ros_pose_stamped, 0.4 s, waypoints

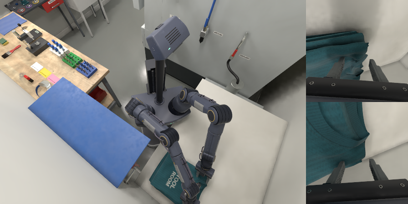R 742 20 946, 54 -7 -84, 68 63 38, 59. L 606 162 944, 58 -14 -80, 68 63 38, 59. Base. Camera 472 -121 2055, -42 6 -91, 20 98 -3
right_pose: {position: {x: 0.7424, y: 0.0203, z: 0.9460}, orientation: {x: 0.420, y: 0.862, z: 0.090, w: 0.268}}
right_gripper: {position: 0.0588}
left_pose: {position: {x: 0.6058, y: 0.1625, z: 0.9438}, orientation: {x: 0.423, y: 0.850, z: 0.068, w: 0.307}}
left_gripper: {position: 0.0586}
base: {forward: 0.0000, left: 0.0000, turn_left: 0.000}

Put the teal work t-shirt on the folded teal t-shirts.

right_pose: {position: {x: 0.7874, y: 0.0645, z: 0.9605}, orientation: {x: 0.435, y: 0.801, z: 0.249, w: 0.328}}
right_gripper: {position: 0.0618}
left_pose: {position: {x: 0.6519, y: 0.2053, z: 0.9585}, orientation: {x: 0.444, y: 0.786, z: 0.230, w: 0.364}}
left_gripper: {position: 0.0616}
base: {forward: 0.0002, left: 0.0000, turn_left: 0.000}
